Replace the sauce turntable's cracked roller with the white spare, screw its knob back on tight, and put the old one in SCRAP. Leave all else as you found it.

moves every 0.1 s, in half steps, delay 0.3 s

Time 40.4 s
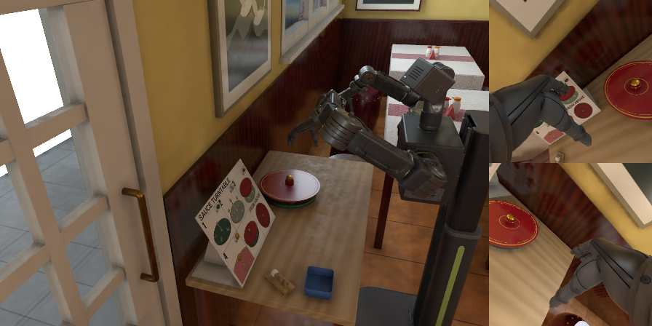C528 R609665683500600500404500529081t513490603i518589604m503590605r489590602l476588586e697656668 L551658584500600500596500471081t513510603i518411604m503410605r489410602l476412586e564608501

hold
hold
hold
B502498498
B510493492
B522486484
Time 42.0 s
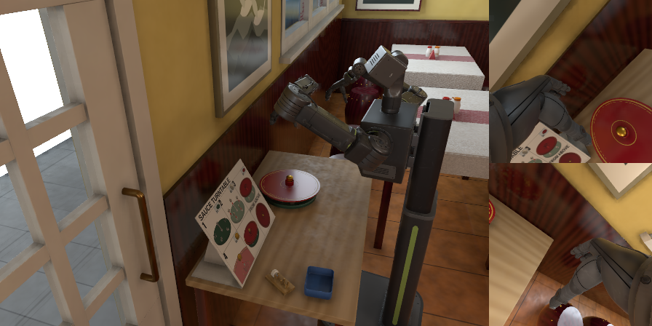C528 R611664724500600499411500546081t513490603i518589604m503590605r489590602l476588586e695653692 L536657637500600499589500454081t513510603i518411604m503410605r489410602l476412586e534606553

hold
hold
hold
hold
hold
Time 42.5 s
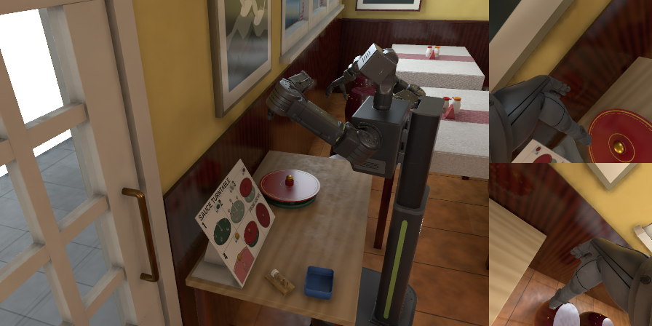C528 R613663731500600500413500549081t513490603i518589604m503590605r489590602l476588586e695654697 L535657646500600500587500451081t513510603i518411604m503410605r489410602l476412586e529606563

hold
hold
hold
Ri501500500r500489501l500497502
Rm501500500r500467495l501480506
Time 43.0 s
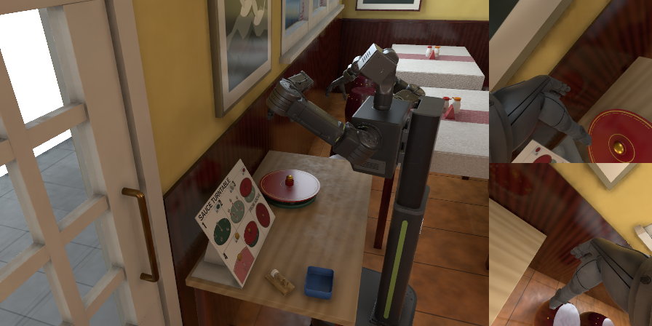C528 R612664732500600500413500549081t513490603i518589604m503590605r489590602l476588586e695653697 L535657647500600500587500451081t513510603i518411604m503410605r489410602l476412586e530606563

Ri502500500m502500500r501448473l505453495
Rr502456458l506448471
Rr502478459l504467461
Rr501496477l501491469
Rr500500492l500501488
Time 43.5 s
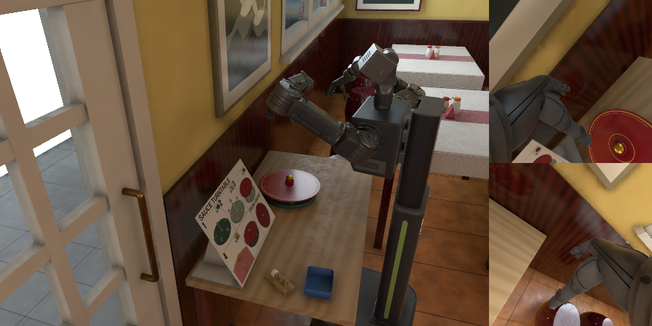C528 R612664732500600500413500549081t513490603i519589604m504590605r490556596l478565592e695653697 L535657647500600500587500451081t513510603i518411604m503410605r489410602l476412586e530606563

Rr500500498l500500496
Rl501500498 Lm500502500
Li498500500m500517498r500511501l500503502
Li496500500m500540486r500539494l501520506
Li496500500m501548466r501552474l505547495
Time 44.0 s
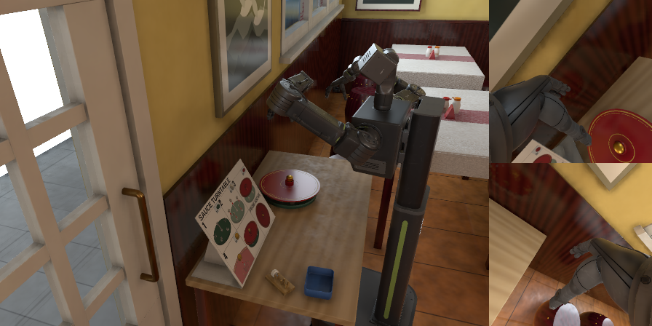C528 R612664732500600500413500549081t513489603i520589604m505590605r492534556l482532551e695653697 L535657647500600500587500451081t513510603i518411604m503411605r489410602l476412586e530606563

Li497500500m502534461r502542458l506552471
Lm502514471r502520460l504533461
Lr500504477
Lm500501496r500500492
Rt500501500i500497501m500499500 Lt500499500i500501500r500500497l501499495
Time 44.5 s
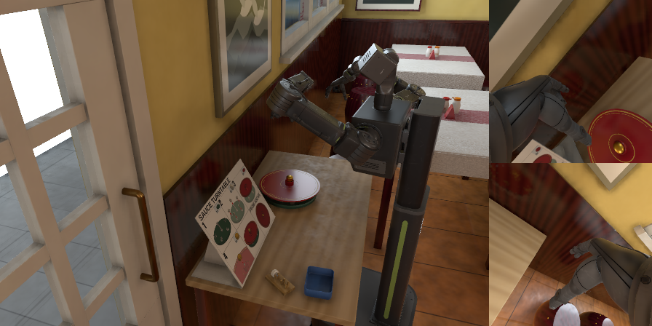C528 R612664732500600500413500549081t513489603i520589604m505590605r492534556l482533550e695653697 L535657647500600500587500451061t513510603i513411604m505462570r491465570l482465573e530606563

Rt500506501i500491501m500493500 L498500492500502500500t500494501i500506501
Rt500511501i500486501m500488500 L493500485500506500500t500488501i500511501e501494484
Rt500515501i500488500m500488500 L484500469500512500500t500485501i500515501l500500499e502484459
Rt500512500i500496500m500488500 L474498452500520500500t500487500i500514500e505476434
Rt500505500i500496500m500495500 L464498430500530500500t500488500i500513500e501480402
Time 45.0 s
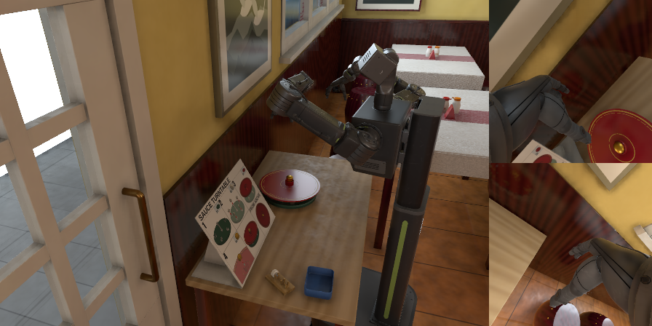C528 R612664732500600500413500549079t513493604i520583606m505586605r492534556l482533550e695653697 L534657647500600500587500451055t513507604i513415605m505464562r491466555l482467551e529606563

Rt500503500i500499500m500499500 L453498409500540500500e491504375
Rt500510500i500494500m500497500r500500499l500500499 L447498396500546500500t500498500i500501500e486532358
Rt500502500i500498500m500498500r500500499 L442498393500548500500t500497500i500502500e488554356
Rt500499500i500499500r500499500 L446498403500544498500t501483498i501518497m500500499r500500499l500500499e493560373
Rr500500501 L455500415500538498500t500501500i499500500r500499500l501500500e501554394
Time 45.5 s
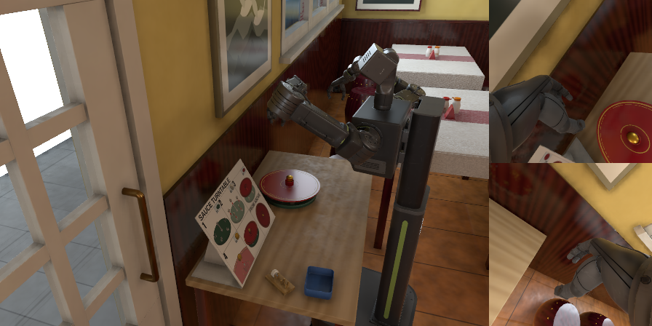C528 R612664732500600500413500549055t513506605i520573606m505574605r492534556l482533550e695653697 L527657634500600500575500434027t513489605i513434605m505464562r491467555l482467550e529603547

Rl500500501 L467498437500528500500t500501500i500497500m500500501r500500501
L479500457500518500500m500500501r500500501
L489498476500510500500
hold
hold
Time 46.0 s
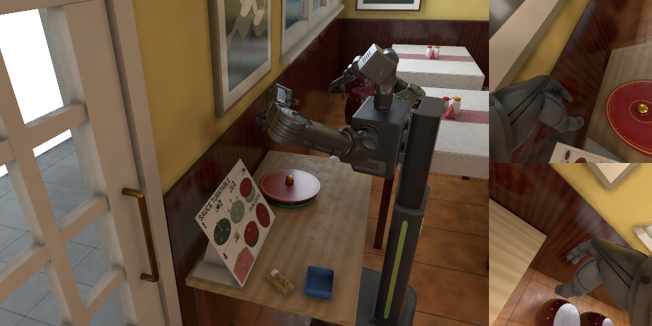C528 R612664731500600500413500549052t513507605i520571606m505572605r492534556l482533550e695653697 L517657616500600500554500416023t513486604i513436605m505464562r492466555l483467550e528614522

hold
hold
hold
L501500496
R501498496 L501498496
hold
L501498496
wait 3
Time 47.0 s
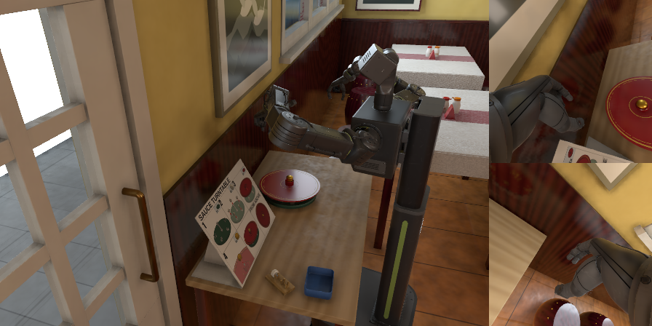C528 R612664731500600500413500549052t513507605i520571606m505572605r492534556l482533550e695653697 L516657614500600500551500414024t513486604i513435605m505464563r492466555l483467550e529616518

R500498498
R492498502503500504500
R481498506507498507500
R465498511511496514500
R450496514516494519500e486510511
R434492517524494526500e480514514
R418486518529490531500e471516520
R403478515534486536500e473514520
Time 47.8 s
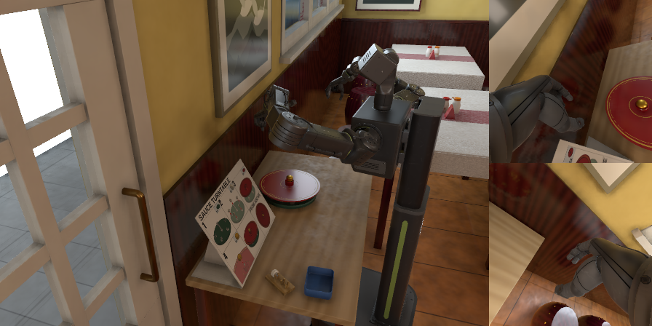C528 R609664733497600503412496548052t513507605i520571606m505572605r492534556l482533550e694653698 L516657614500600500551500414024t513486604i513435605m505464563r492466555l483467550e529616518

R393470507539482541500e466510523
R385460496546476546500e464508523
R380450481551470549500e464506524
R380440463555462552500e462500524
R393438452552462557500e467504519
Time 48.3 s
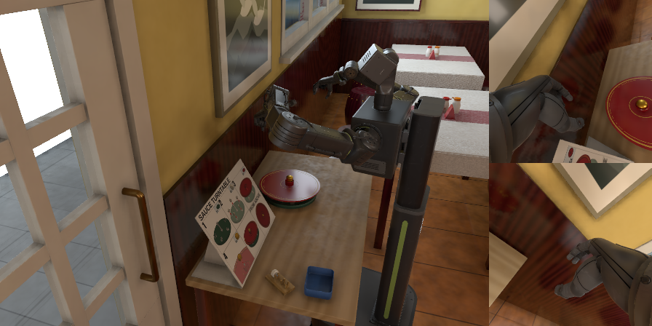C528 R591661737474594521413468537052t513507605i520571606m505572605r492534556l482533550e689656702 L516657614500600500551500414024t513486604i513435605m505464563r492466555l483467550e529616518

R424454464535472562500e477530509
R455476476512480569500e485564495
R468500474496476570500e483596485
R462518444489462565500e468606484
R448532402488444553500e448608486
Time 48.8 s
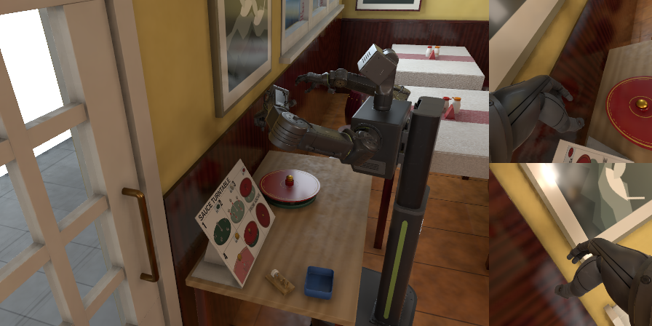C528 R566649732436566540428430501052t513507605i520571606m505572605r492534556l482533551e682657706 L516657614500600500551500414024t513486604i513435605m505464563r492466555l483467550e529616518

R433550356491426538500e430604487
R424564313494412522500e412596489
R424578281501402504500e396584490
R432592259507396486500e384568492
R447608252516394468500e376552494
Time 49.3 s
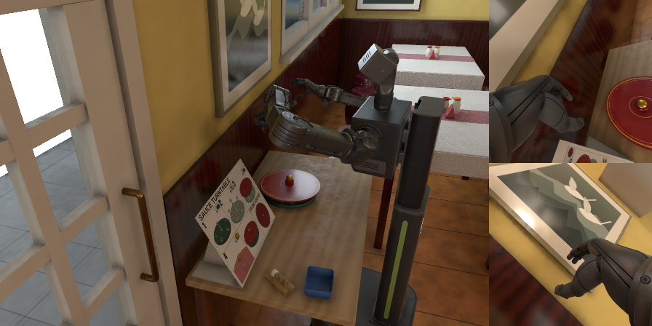C528 R555651718406533513466406491052t513507605i520571606m505572605r492534556l482533550e675678703 L516657614500600500551500414024t513486604i513435605m505464563r492466555l483467550e529616518

R464620258528398454500e370536493
R480628278540408443500e370520493
R494630307551422437500e373504495
R506630344560436435500e376492494
R511622382567452438500e384484492
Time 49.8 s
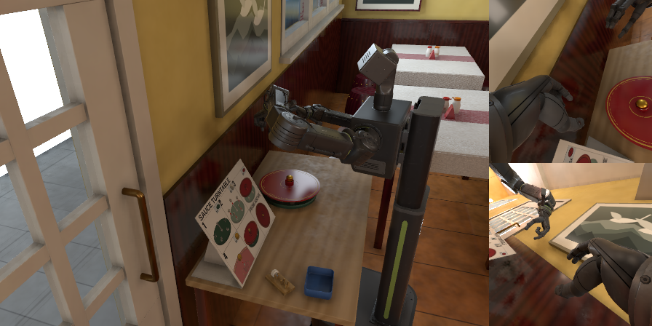C528 R542672668424543451473411464052t513507605i520571606m505572605r492534556l482533551e651692701 L516657614500600500551500414024t513486604i513435605m505464563r492466555l483467550e529616518

R512612416571468445500e394478490
R510596447570480453500e406472490
R507580472566490462500e420470489
R502562489560496472500
R500546498549500480500
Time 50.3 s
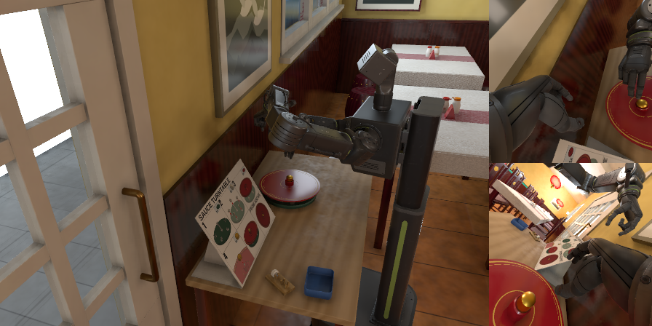C528 R544700635477586455467450420052t513507605i520571606m505572605r492534556l482533551e626692699 L516657614500600500551500414024t513486604i513435605m505464563r492466555l483467550e529616518

R498532502538502486500
R501518504527504493500
hold
R502502502
R502500500
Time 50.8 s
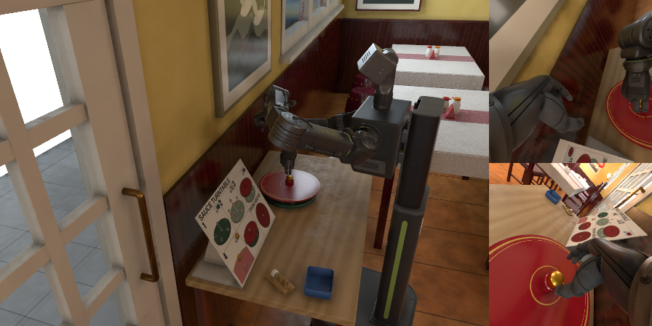C528 R544715633498600493464493407052t513507605i520571606m505572605r492534556l482533551e613687697 L516657614500600500551500414024t513486604i513435605m505464563r492466555l483467550e529616518

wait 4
R502500502
hold
hold
hold
R502508500t500504500i500497500m500496500
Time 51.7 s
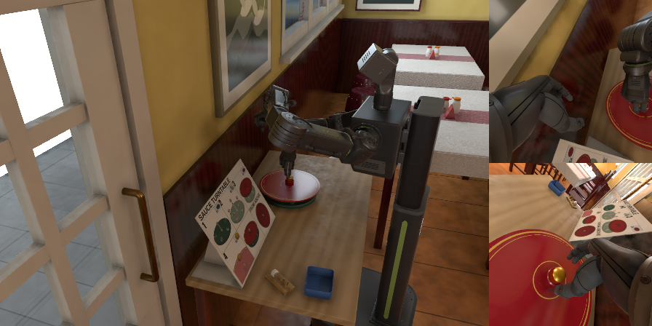C528 R544716634500600500462500407052t513507605i520571606m505572605r492534556l482533551e611686697 L516657614500600500551500414024t513486604i513435605m505464563r492466555l483467550e529616518

R500518498t500505500i500498500m500498500r500500499l500500499e496494503
R499528496t501516499i500493500m500492499r500500498l500500498e497492505
R500534498500500500500t500503500i500496500m500496500r500500499l500500499e496494503
R502532500t500504500i500495500m500495500
R502528500t499502500i500495500m500496500r500500501l500500501
R502518500i500495500m500495500
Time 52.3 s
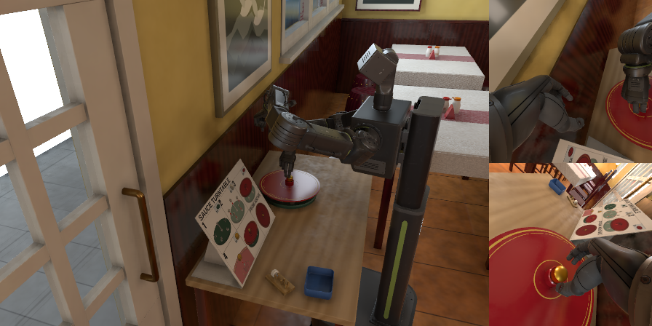C528 R544719634500600500462500407038t513516604i520567606m505567605r492534555l482533549e611685697 L516657614500600500551500414024t513486604i513435605m505464563r492466555l483467550e529616518

Rt500504500i500494500m500495500
Rt500504500i500494500m500495500
Ri500494500m500495500
Rt501508498i500495499m500496499
Rt502521494i499490497m500491497r500500498l501500498
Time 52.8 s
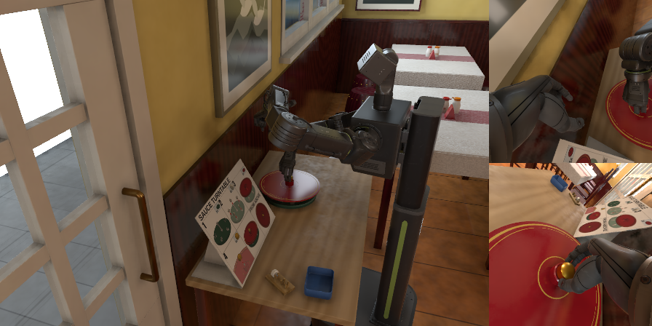C528 R544724634500600500463500407029t513519604i520560606m505561605r492534555l482533550e612686697 L516657614500600500551500414024t513486604i513435605m505464563r492466555l483467550e529616518

Rt503532487i498484494m500486493
Rt503532486i498484494m499485493r500500497
R500498500500492500500t503532486i498482494m499483493l501500498
R496498501500480500500r500500498
R496498501500464500500i497482494r500500498l500500498e472484493
R498498500500452500500m500485494r500500498l500500498e460468496
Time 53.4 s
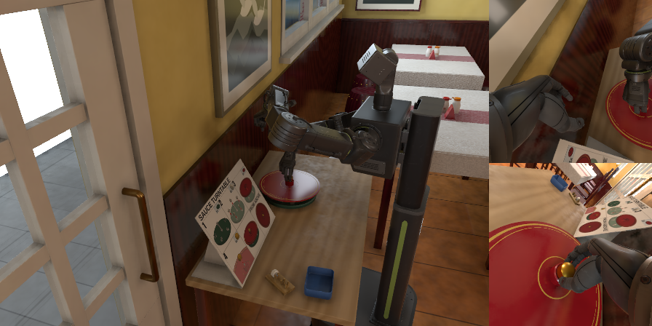C528 R544724634500600500463500407024t513522604i520558605m505558605r492534553l482533548e612686697 L516657614500600500551500414024t513486604i513435605m505464563r492466555l483467550e529616518

R500498498500444500500e453454497
R500498498500438500500t497532486r500500498l500500498e446448494
R500498498500436500500e445446491
R502498500500438500500t492532486i498481494m501488495r500501498l500501498e446448486
R506498499500442500500e450450483
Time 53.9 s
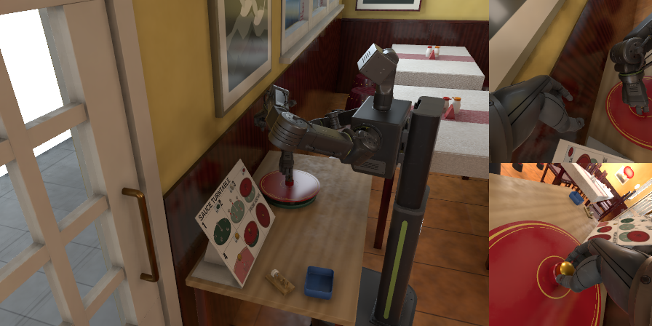C528 R543724633500600500491500400023t520522604i520558605m504556604r492533550l482533545e606682696 L516657614500600500551500414024t513486604i513435605m505464563r492466555l483467550e529616518

R508498500500448500500e458456484
R511498502500460500500t491532486i500479493m501490496r500501499l500501499e469468486
R509498502
hold
Rt500528489i497484495r499501499l500501500
